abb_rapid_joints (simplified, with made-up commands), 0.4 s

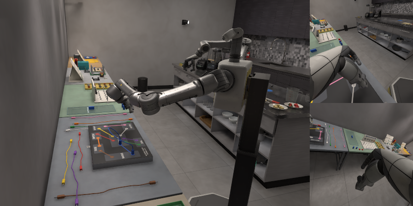R joints 57 115 -49 123 -80 51 -151, 464 -370 406, -1 7 -100, 100 9 0, 14, tips 16 29 122, 18 72 124, 7 47 80, -11 43 72. L joints 54 48 -44 77 111 -75 -22, 655 189 181, -45 -26 -85, -48 88 -1, 19, tips 16 -26 122, 17 -75 123, 6 -47 80, -11 -44 71. Torso joints 851. Base. Camera -167 1487 759, 43 -85 -32, -89 -46 4
T_ROB_R: MoveAbsJ [56.7,114.7,-48.7,123.1,-80.1,51.4,-151.2], v10, fine, tool0;
T_ROB_R: g_MoveTo 14.5;
T_ROB_R: Set_thumb [16.2,29.0,122.1];
T_ROB_R: Set_index [17.8,72.4,123.7];
T_ROB_R: Set_middle [6.6,47.0,80.3];
T_ROB_R: Set_ring [-10.8,43.2,71.6];
T_ROB_L: MoveAbsJ [54.4,47.6,-43.9,77.5,111.3,-75.0,-21.8], v10, fine, tool0;
T_ROB_L: g_MoveTo 18.9;
T_ROB_L: Set_thumb [15.6,-26.1,122.3];
T_ROB_L: Set_index [17.3,-75.5,123.1];
T_ROB_L: Set_middle [6.5,-46.9,80.0];
T_ROB_L: Set_ring [-10.8,-43.6,71.0];
Set_torso [850.7];
Set_base [0.0,0.0,0.0];

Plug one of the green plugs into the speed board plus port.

T_ROB_R: MoveAbsJ [56.7,114.9,-48.7,123.3,-79.9,51.2,-151.2], v10, fine, tool0;
T_ROB_R: g_MoveTo 14.7;
T_ROB_R: Set_thumb [15.8,28.6,122.2];
T_ROB_R: Set_index [17.5,71.9,123.8];
T_ROB_R: Set_middle [7.0,47.1,80.3];
T_ROB_R: Set_ring [-10.8,43.3,71.3];
T_ROB_L: MoveAbsJ [57.8,40.4,-44.2,63.6,114.7,-83.2,-27.4], v150, fine, tool0;
T_ROB_L: g_MoveTo 19.4;
T_ROB_L: Set_thumb [15.4,-26.1,122.5];
T_ROB_L: Set_index [17.1,-75.2,123.0];
T_ROB_L: Set_middle [6.7,-47.1,79.9];
T_ROB_L: Set_ring [-10.8,-43.6,71.1];
Set_base [0.0,-0.1,0.0];
